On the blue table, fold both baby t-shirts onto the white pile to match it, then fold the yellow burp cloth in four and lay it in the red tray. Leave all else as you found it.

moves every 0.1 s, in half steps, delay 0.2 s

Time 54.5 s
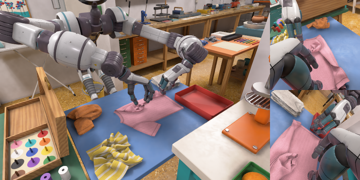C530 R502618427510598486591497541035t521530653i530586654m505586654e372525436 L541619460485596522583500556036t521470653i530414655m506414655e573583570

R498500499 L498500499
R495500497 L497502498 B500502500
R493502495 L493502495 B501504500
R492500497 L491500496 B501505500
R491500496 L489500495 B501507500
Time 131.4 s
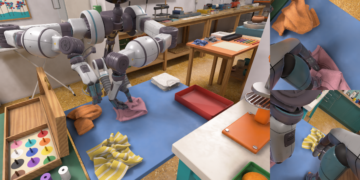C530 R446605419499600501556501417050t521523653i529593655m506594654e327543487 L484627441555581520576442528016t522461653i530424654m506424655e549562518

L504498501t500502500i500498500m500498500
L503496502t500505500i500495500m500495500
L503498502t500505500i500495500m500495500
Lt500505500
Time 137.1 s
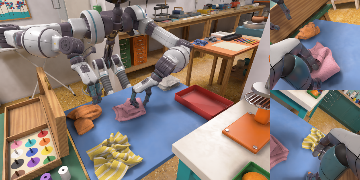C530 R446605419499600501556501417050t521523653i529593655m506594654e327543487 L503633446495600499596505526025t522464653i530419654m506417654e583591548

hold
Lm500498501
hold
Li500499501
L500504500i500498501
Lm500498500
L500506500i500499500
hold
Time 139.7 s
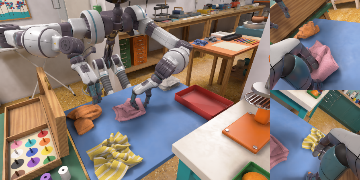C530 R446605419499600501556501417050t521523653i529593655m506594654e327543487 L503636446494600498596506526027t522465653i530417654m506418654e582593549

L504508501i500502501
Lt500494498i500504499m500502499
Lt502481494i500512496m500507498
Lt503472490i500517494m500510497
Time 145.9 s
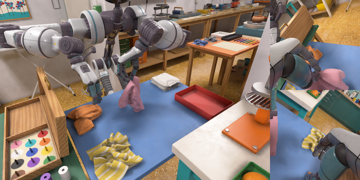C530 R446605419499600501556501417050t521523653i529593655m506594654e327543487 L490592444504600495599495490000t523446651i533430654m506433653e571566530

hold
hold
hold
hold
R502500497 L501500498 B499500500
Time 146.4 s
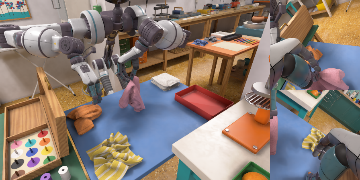C530 R446605419499600501556501417050t521523653i529593655m506594654e327543487 L490592444504600495599495490000t523446651i533430654m506433653e571566530

R505500493 L505500493 B497500500
R507500490 L507500490 B494500500
R508500489 L508498489 B492500500
R510500485 L510498485 B490500500
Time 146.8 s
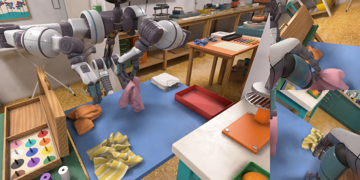C530 R446605419499600501556501417050t521523653i529593655m506594654e327542487 L491592444504600495599495490000t523446651i533430654m506433653e570566530

R513500482 L513498482 B488500500
R515500479 L516500477 B487500500
R516500477 L516500477e492490494 B486500500
R518498474 L516500474e490486493 B485500500
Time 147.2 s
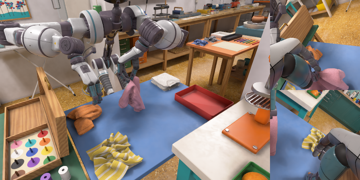C530 R446605419499600501556501417050t521523653i529593655m506594654e328539488 L491592444504600495599495490000t523446651i533430654m506433653e566566533

R518500474 L517500473 B484500500
R518500474 L517498475 B484500500
R517500475 L517500475 B484500500
R517498475 L517500475 B485500500
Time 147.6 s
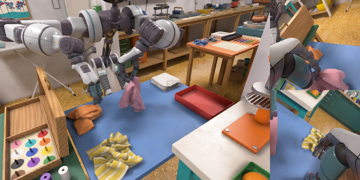C530 R446605419499600501556501417050t521523653i529593655m506594654e329534489 L491592443504600495599495490000t523446651i533430654m506433653e560563536

R516500477 L515500476 B486500500
R515500479 L515500479 B487500500
R513502482 L513502482 B489500500
R510500485 L510500485 B491500500
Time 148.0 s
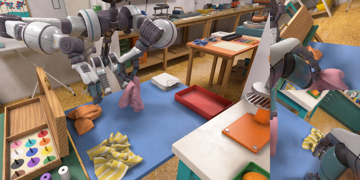C530 R446605419499600501556501417050t521523653i529593655m506594654e331531491 L491592444504600495599495490000t523446651i533430654m506433653e553562539

R508500489 L506500487 B493500500
R506500492 L506500492 B495500500
L503500495
R501500498
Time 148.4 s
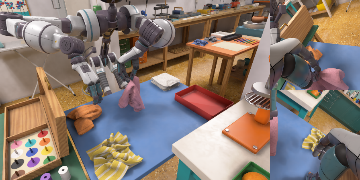C530 R446605419499600501556501417050t521523653i529593655m506594654e332529492 L490592444504600495599495490000t523446651i533430654m506433653e549561541

hold
hold
hold
hold
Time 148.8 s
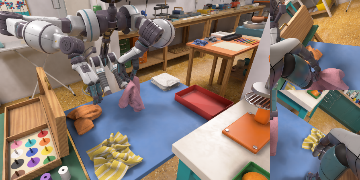C530 R446605419499600500556501417050t521523653i529593655m506594654e332528492 L491592444504600495599495490000t523446651i533430654m506433653e548561541

hold
hold
hold
L510494507498504499500
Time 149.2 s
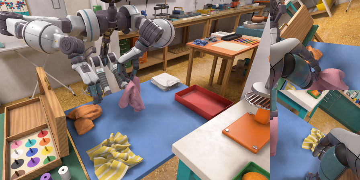C530 R446605419499600500556501417050t521523653i529593655m506594654e332528492 L490592444504600495599495490000t523446651i533430654m506433653e548561541

L518486515498510496500
L525480523496514495500
L530478526496516495500
L535478530496518495500
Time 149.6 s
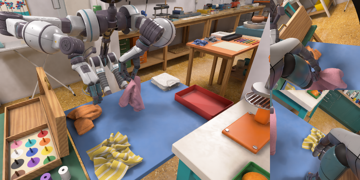C530 R446605419499600500556501417050t521523653i529593655m506594654e332528492 L493591445506600494599494487000t523446651i533430654m506433653e550560542

L539476532497520493500
L541476536496522492500e532482520
L547474538496524492500e536478525
L549476542496524492500e542462530
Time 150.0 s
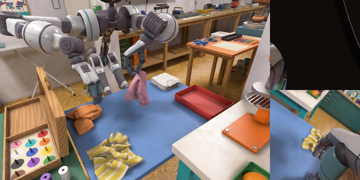C530 R446605419499600500556501417050t521523653i529593655m506594654e332528492 L500586451509599489596489474000t523446651i533430654m506433653e555559546

L550478543494526491500e546456535
L555484544494526491500e548452539
L557488545496524492500e547458541
L560492547499520492500e544474541
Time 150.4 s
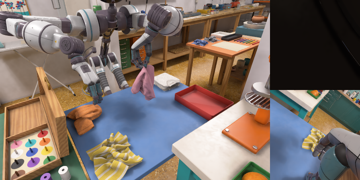C530 R446605419499600500556501417050t521523653i529593655m506594654e332528492 L510581460512598482589481458000t523446651i533430654m506433653e565552552

L561494548499518492500
L563494547499518492500
L563496547499518492500e539490542
L561496545500518490500t503473487e538470547
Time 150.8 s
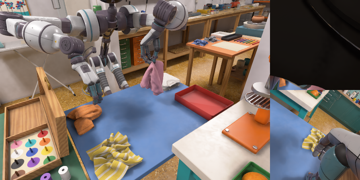C530 R446605419499600500556501417050t521523653i529593655m506594654e332529492 L523579469515596477580474445000t523446651i533430654m506433653e575546561

L560496547500516490500e537462548
L558496546499516492500e536468550
L558496543499516492500e534460553
L556498542499516492500e530468548
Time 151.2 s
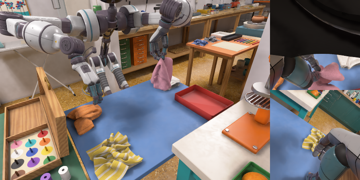C530 R446605419499600500556501417050t521523653i529593655m506594654e332529492 L536578479518594473570468436000t523446651i533429654m506433653e583541572

L553500540499514492500e528488547
L548502536499512494500e526496543
L545504534499510494500e524494542
L541508532499508492500e520488538
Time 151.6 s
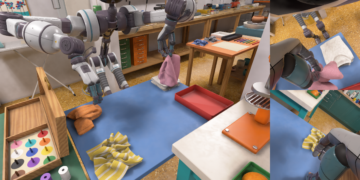C530 R446605419499600501556501417050t521523653i529593655m506594654e332529492 L548578488521593469560463429000t523446651i533429654m506433653e590536583

L536510528497508493500e517476539
L529506521499506494500e512480531
L523508519501504496500e509494521
L515504510500504497500e507498515
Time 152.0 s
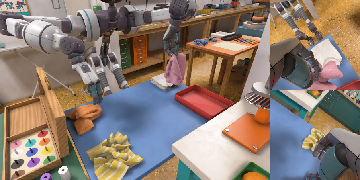C530 R446605419499600500556501417050t521523653i529593655m506594654e332529492 L557579495523591465553459426000t523446651i533429654m506433653e595533592

hold
L498498499500500500500
hold
hold
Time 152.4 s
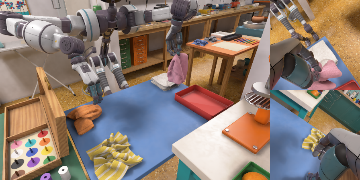C530 R446605419499600500556501417050t521523653i529593655m506594654e332528492 L561580497523590464550457425000t523446651i533429654m506433653e597532595

hold
hold
hold
hold
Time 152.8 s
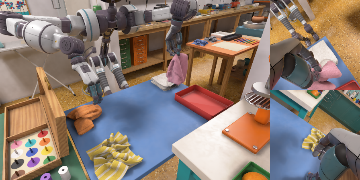C530 R446605419499600500556501417050t521523653i529593655m506594654e332528492 L561580497524591465550458425000t523446651i533429654m506433653e596532595

hold
hold
hold
hold
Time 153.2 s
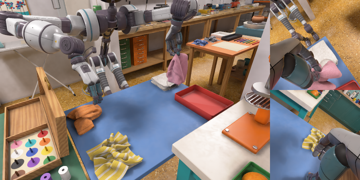C530 R446605419499600500556501417050t521523653i529593655m506594654e332528492 L561580497524591465550458425000t523446651i533429654m506433653e596532595

hold
hold
hold
hold
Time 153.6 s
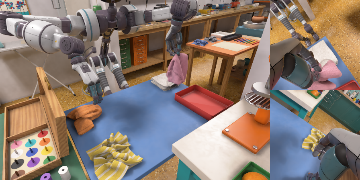C530 R446605419499600500556501417050t521523653i529593655m506594654e332528492 L561580497524591465550458425000t523446651i533429654m506433653e596532595

hold
hold
hold
hold
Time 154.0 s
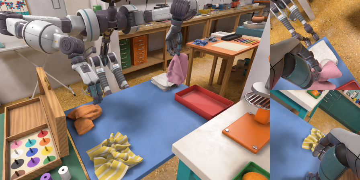C530 R446605419499600500556501417050t521523653i529593655m506594654e332528492 L561580497524591465550458425000t523446651i533429654m506433653e596532595

hold
hold
hold
hold
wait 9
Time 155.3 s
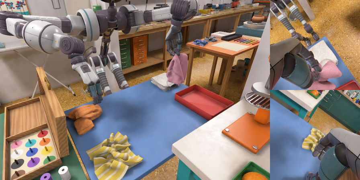C530 R446605419499600500556501417050t521523653i529593655m506594654e332528492 L561580497524591465550458425000t523446651i533429654m506433653e596532595

hold
hold
hold
hold
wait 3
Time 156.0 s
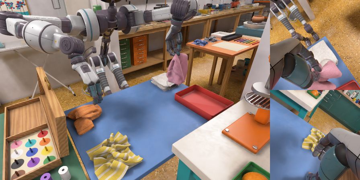C530 R446605419499600500556501417050t521523653i529593655m506594654e332528492 L561580497524591465550458425000t523446651i533429654m506433653e596532595

hold
hold
hold
hold
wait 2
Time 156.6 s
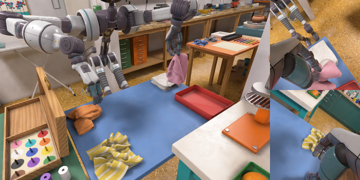C530 R446605419499600500556501417050t521523653i529593655m506594654e332528492 L561580497524591465550458425000t523446651i533429654m506433653e596532595

L506502487
L511506474498500499500
L510510468497500498500
L510514473
L504516481497500498500
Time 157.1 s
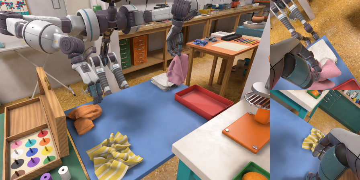C530 R446605419499600500556501417050t521523653i529593655m506594654e332528492 L562581495524590464550457425000t523446651i533429654m506433653e596533593

L501520488495500497500
L497528498492500494500e504504508
L493534507490500493500
L488526516492500494500
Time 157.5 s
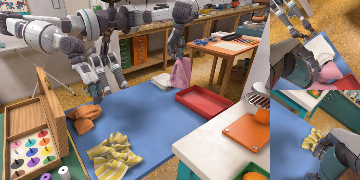C530 R446605419499600500556501417050t521523653i529593655m506594654e332528492 L563584490525589462550455426000t523446651i533429654m506433653e595535590

L485514524493500495500
L481508533492500494500
L477506540491500496500m501508496
L476506542492500497500
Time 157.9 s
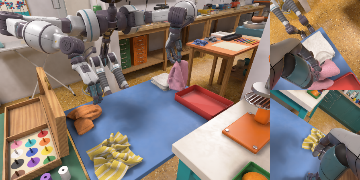C530 R446605419499600500556501417050t521523653i529593655m506594654e332528492 L561590492529585457548448429000t523446651i533429654m506433653e597536594

L476510542493500495500e514498532
L478514538493500495500e512498531
L479516537492500494500e512500531
L480520535492500494500
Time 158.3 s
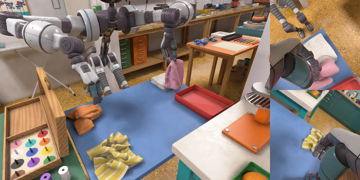C530 R446605419499600500556501417050t521523653i529593655m506594654e332528492 L557591500532582452546443432000t523446651i533429654m506433653e600537602

L481522533492500494500
L481524533493500495500
L481524531492502497500
L482524529492502497500
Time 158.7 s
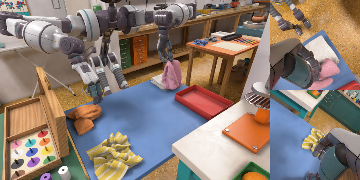C530 R446605419499600500556501417050t521523653i529593655m506594654e332528492 L552595508537576447543435437000t523446651i533429654m506433653e602538607

L484524526495500497500
L485524524495500497500
L485524521495500497500
L486524520495500497500e505506511
